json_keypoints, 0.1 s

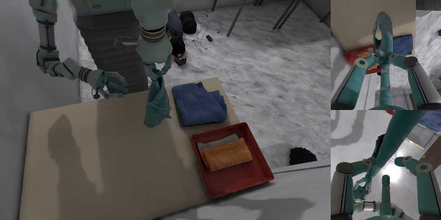R 482 -12 310, 57 81 -11, -82 58 0, 40, tips 0 -28 147, 24 14 147, -24 14 147. L 561 112 479, -3 5 -100, -97 -26 1, 0, tips 0 8 148, 3 -7 146, -7 -6 148. Base. Camera 890 29 897, -41 16 -90, 27 96 5
{"right": {"points": [413.3, -109.8, 323.1, 506.5, -29.5, 310.0, 457.3, 5.1, 310.1], "thumb": [0.0, -28.0, 146.5], "index": [24.4, 13.9, 146.8], "middle": [-24.3, 14.3, 146.5]}, "left": {"points": [564.4, 106.2, 599.3, 551.4, 109.1, 479.6, 571.2, 114.4, 479.3], "thumb": [0.0, 7.7, 147.8], "index": [2.7, -7.0, 146.1], "middle": [-7.2, -6.3, 148.1]}, "base": [0.0, 0.0, 0.000]}

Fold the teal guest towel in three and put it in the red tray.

{"right": {"points": [415.3, -110.2, 321.2, 505.1, -27.5, 308.1, 462.7, 2.2, 308.2], "thumb": [0.0, -23.0, 146.5], "index": [20.4, 11.9, 146.8], "middle": [-20.3, 11.3, 146.5]}, "left": {"points": [564.3, 106.2, 599.4, 532.7, 104.1, 480.0, 589.8, 119.4, 479.2], "thumb": [0.0, -21.7, 127.5], "index": [-26.0, 14.8, 117.5], "middle": [27.2, 15.9, 116.6]}, "base": [0.0, 0.1, 0.000]}
